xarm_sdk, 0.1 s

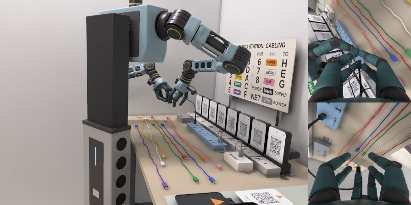R 335 -33 155, 1 42 -91, -100 1 0, 38, tips 19 -27 131, 19 27 131, -19 30 132, -19 -27 131. L 321 14 167, -1 -66 -75, -10 75 -66, 0, tips 19 4 131, 19 -9 131, -19 -13 131, -19 11 131. Base. Camera -780 -900 407, 72 67 -18, 68 -73 3
right.set_servo_cartesian([334.7, -32.5, 155.3, -179.7, 25.0, -90.3])
right.set_gripper_position(290)
right.move_thumb(18.6, -27.3, 131.2)
right.move_index(18.6, 27.0, 130.9)
right.move_middle(-18.6, 29.7, 131.6)
right.move_ring(-18.6, -27.2, 131.0)
left.set_servo_cartesian([320.7, 14.4, 166.7, -138.7, -4.5, -176.1])
left.set_gripper_position(0)
left.move_thumb(18.7, 4.3, 130.9)
left.move_index(18.6, -8.8, 130.5)
left.move_middle(-18.6, -12.8, 130.9)
left.move_ring(-18.6, 11.0, 130.6)
base.move(0.0, 0.0, 0.0)

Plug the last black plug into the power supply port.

right.set_servo_cartesian([337.7, -46.9, 165.9, -179.8, 25.0, -93.3])
right.set_gripper_position(293)
right.move_thumb(18.5, -27.9, 131.1)
right.move_index(18.6, 27.8, 130.8)
right.move_middle(-18.6, 27.1, 130.7)
right.move_ring(-18.6, -27.3, 130.9)
left.set_servo_cartesian([327.7, 17.0, 166.1, -140.6, -3.8, -177.4])
left.move_thumb(18.7, 2.4, 130.0)
left.move_index(18.6, -5.8, 129.3)
left.move_middle(-18.6, -8.2, 129.3)
left.move_ring(-18.6, 6.4, 129.1)
base.move(-0.2, 0.0, 0.0)
